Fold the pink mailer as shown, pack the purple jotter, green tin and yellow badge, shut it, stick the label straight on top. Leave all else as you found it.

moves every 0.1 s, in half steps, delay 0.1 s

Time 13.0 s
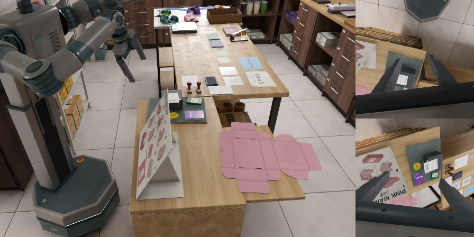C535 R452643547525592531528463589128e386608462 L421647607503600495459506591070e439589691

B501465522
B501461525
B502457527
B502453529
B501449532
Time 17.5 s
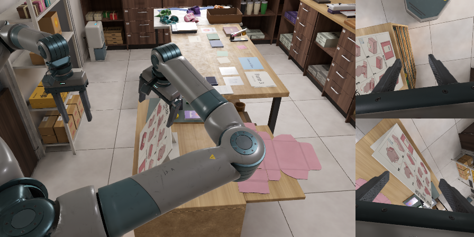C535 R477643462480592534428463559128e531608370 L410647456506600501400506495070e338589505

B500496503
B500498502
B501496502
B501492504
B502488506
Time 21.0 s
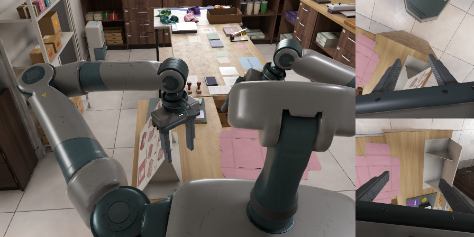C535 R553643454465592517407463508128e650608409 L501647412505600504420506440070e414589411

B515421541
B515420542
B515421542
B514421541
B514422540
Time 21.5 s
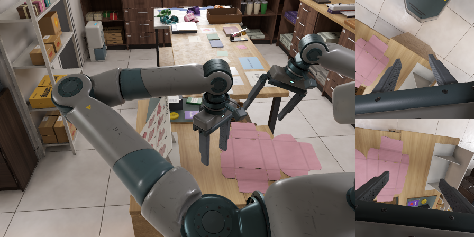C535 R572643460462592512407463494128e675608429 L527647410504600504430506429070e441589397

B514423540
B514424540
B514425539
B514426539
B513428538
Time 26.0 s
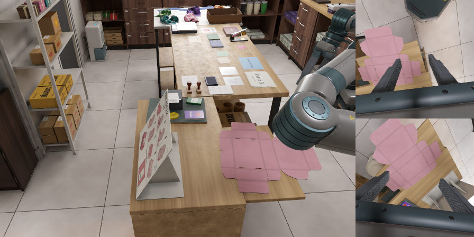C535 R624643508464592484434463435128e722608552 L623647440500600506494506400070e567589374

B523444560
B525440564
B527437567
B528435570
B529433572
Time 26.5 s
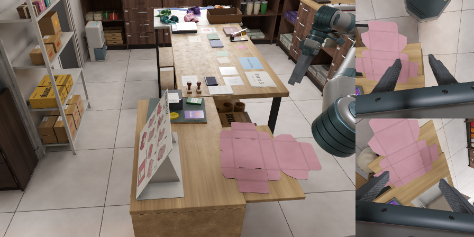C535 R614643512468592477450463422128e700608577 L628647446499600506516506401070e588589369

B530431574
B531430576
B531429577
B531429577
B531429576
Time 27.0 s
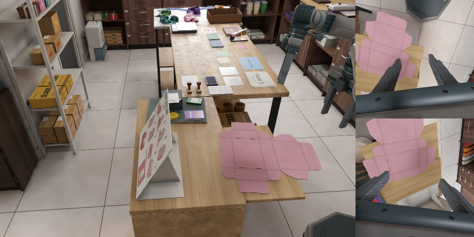C535 R601643515475592469473463411128e666608600 L631647455497600505542506409070e613590370

B531430575
B531431574
B530433572
B528435570
B526438567
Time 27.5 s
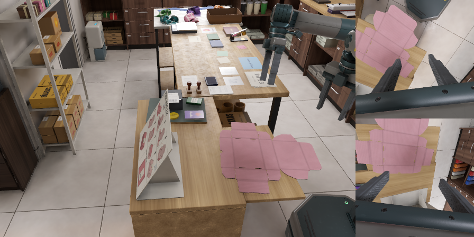C535 R587643514485592464497463407128e627608613 L632647464496600504564506424070e637590377

B525441564
B524444560
B522448555
B520452551
B517457546
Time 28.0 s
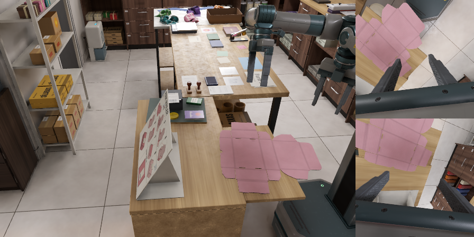C535 R576643510493592461518463409128e593608616 L631647472495600503580506440070e656589388

B515462541
B513467535
B511472529
B508478523
B506484517
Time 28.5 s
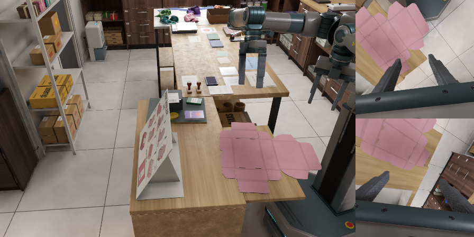C535 R569643507499592460531463412128e572608614 L630647477495600503587506452070e666589397

B504490511
hold
hold
hold
R504538497 L504538497
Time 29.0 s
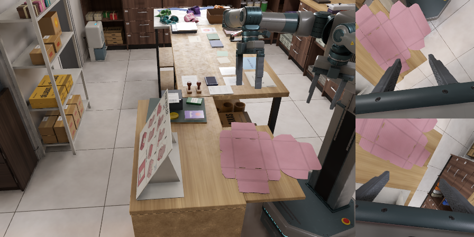C535 R568643506500592460534463413128e567608613 L629647478495600502589506455070e668589400

R502578496500500500489 L501580498
R502616496 L502614496
R501624494500500500489 L501624494
R503626495500498500500 L503624493
R505624494500498500489 L505624494
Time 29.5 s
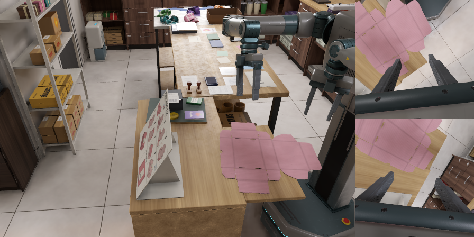C535 R568658504500592461533463413105e567618613 L629662476495600502589506455070e667599398

R505624494e507570503 L507624495499498502500
R505624494500500500489 L504626495
R503624495 L504626495e506580496
R503626495500500500489 L503626495e506576501
R502626496 L503624495
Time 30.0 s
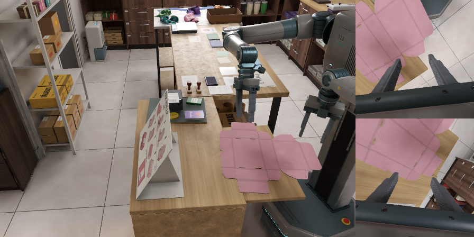C535 R568684503501592461534463414083e568632613 L630688475495600502589506455070e668616396

R504626497499500502488 L504624497
R503624499 L503624499
R503618499 L504618500
R502584501 L502586501
R502546501
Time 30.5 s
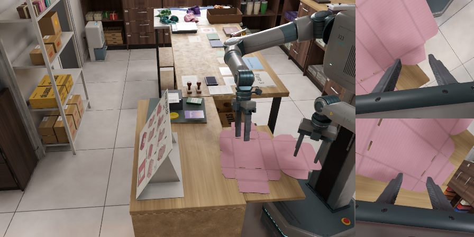C535 R569710502501592461534463414060e572647613 L630714474495600502589506456070e669632397

L501514503
R503502504500500500489
hold
hold
hold
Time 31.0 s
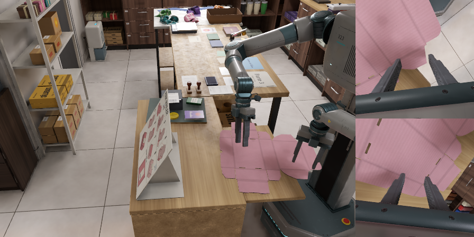C535 R569716502501592461534463414049e573651613 L630720474494600502589506455070e670636398

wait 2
R503520499 L502518501e497504501
R504544497500500500460 L503536499501500498500
R506566496500500500460e511534490 L504554497
R504572497499500502460e513536491 L504556497
R504574500e515536492 L503548499
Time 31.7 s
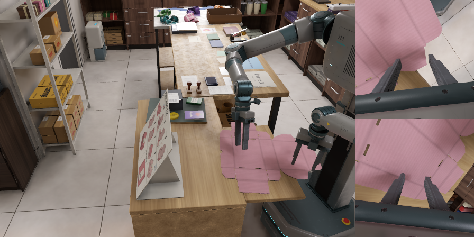C535 R569721501501592461534463414049e574654612 L630725474495600503589505456070e670638398

R504570500e515536492 L499536502
R504550502 L492522507
R505536498498500499468 L482510509
L481504507
L487500505499500502500
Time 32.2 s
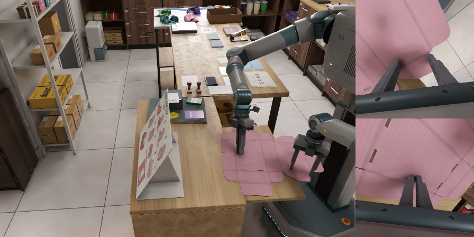C535 R568731502499592461535464413000e576658611 L630732474496600502589505455071e669642400

L493496501489500508500
L497490501478500514500
L500486500467500518500
L498484499465496519500
L495478496473484514500
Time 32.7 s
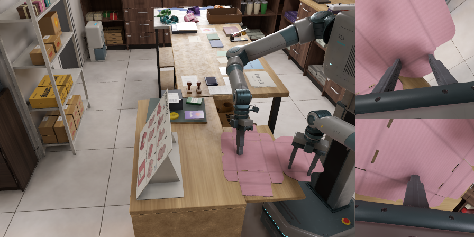C535 R568731502500592461534463414000e576658612 L628731475490599493589505455070e664644403

L493472492486474507500
L492462489496474503500e485482504
L489454490503480499500
L486446493508486497500
L480442495511490496500
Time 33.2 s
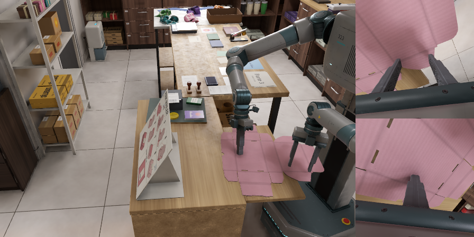C535 R568731502500592461534463414000e576658611 L627725474487597480594506467070e658644407

L473442496514490493500
L464442496519488493500
L457446497523486493500
L451450496524484496500
L449460496523484498500
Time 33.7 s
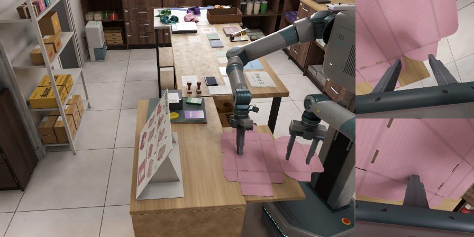C535 R568731502500592461534463414000e576658611 L621714473492599489597505475070e660636403

L444472497521486499495e509482491
L441488498514486502500e495490502
L436500500508484506495e485498508
L429514504504484511500
L424518510503486517500
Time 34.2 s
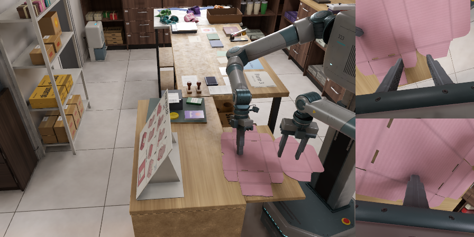C535 R568731502500592461534463414000e576658611 L609708473493600501599507486060e661632402

L440516520501492516500
L462508533500496513500
L492502558
L511502583500500500495
L527502597501500494500e433518557
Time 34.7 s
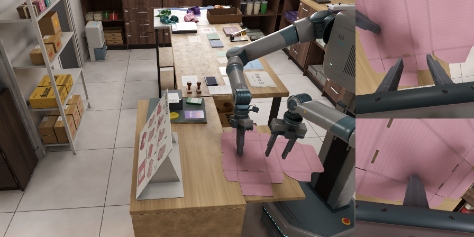C535 R568731502500592461534463414000e576658611 L599711478484599501598516493060e655636406

L533504598500500487488e429514561
L537504593499500484500e429510566
L540506592498500481487
L541506591498500481500
L541506586500500482500
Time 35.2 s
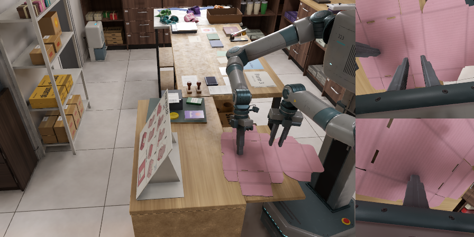C535 R568731502500592461534463414000e576658611 L605712497492600501599508493030e641639418

L529504560500500487500
L516502532
L506500510
L502500501501500498488
hold
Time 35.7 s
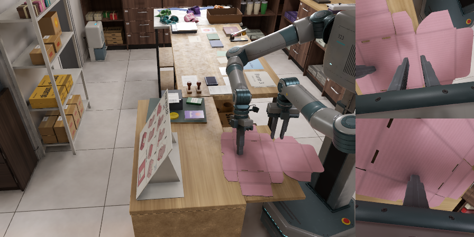C535 R568731502500592461534463414000e576658611 L610713509500600500600500493030e633642428

hold
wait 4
L502500496
L501500494
L500502491
hold
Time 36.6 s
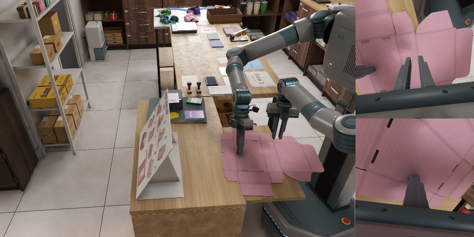C535 R568731502500592461534463414000e576658611 L610713509501600500600499493018e633642428

L500500496
hold
hold
R506522496 L523506460501512503500
L547514420502524505513e568492424
L568520386501532507500e599488394
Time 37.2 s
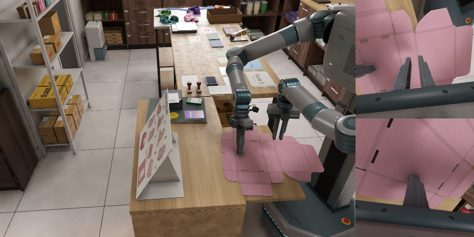C535 R568731502500592461534463414000e576658611 L611713506500600500599500490019e634642427

R506522496 L575522376502536505513e619486386
L575524376502536505500e629484393
L572530377502536505513
L570542381502532505500
L565550392500526504513
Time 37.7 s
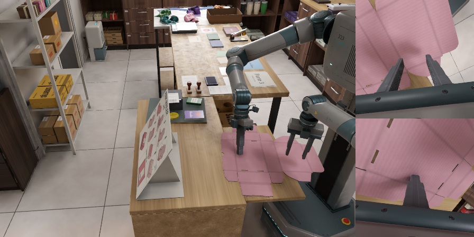C535 R568731502500592461534463414000e576658612 L625718482495600502594505466057e658639405

L546542422499516502500
L524524458
hold
hold
L500500500
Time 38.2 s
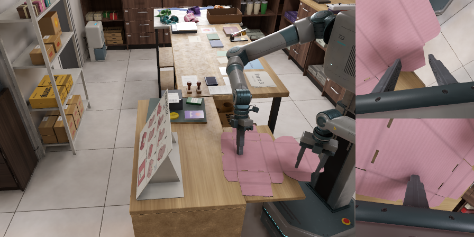C535 R568731502500592461534463414000e576658612 L633724470494600503590506457070e677639396

L502500501500500500500
hold
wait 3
L497500501
hold
hold
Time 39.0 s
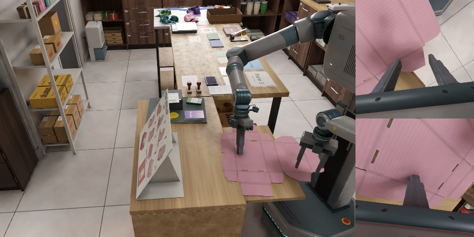C535 R568731502500592461534463414000e576658612 L633725470494600503590506457070e677639396

hold
hold
L499522502
L496542503
L496550503e494524508
L496540503e492516507
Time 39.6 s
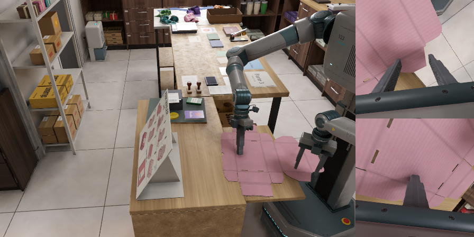C535 R568731502500592461534463414000e576658612 L632727470494600503590506457070e676641396

L489522504
L482510509
hold
L488500506499500502500
L491496505488500506500
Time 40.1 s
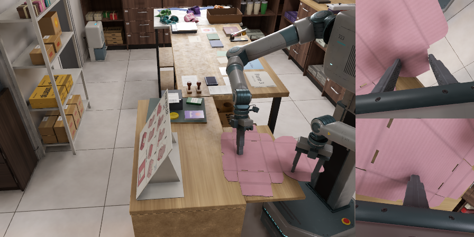C535 R568731502500592461534463414000e576658612 L631732471495600502590506457071e674643398

L492490503476500513500
L492486503467500518500
L490482502466498519500
L488476501475486515500
L487470498487476509500
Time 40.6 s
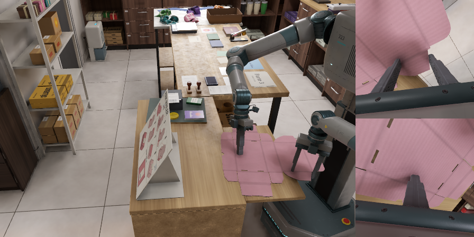C535 R568731502500592461535463414000e576658612 L630731471488598487590505457072e667646402

L486460498497474505500
L483452499505480503500
L478444500508484502500e497462488
L471440500512488499500
L462438500516488499500
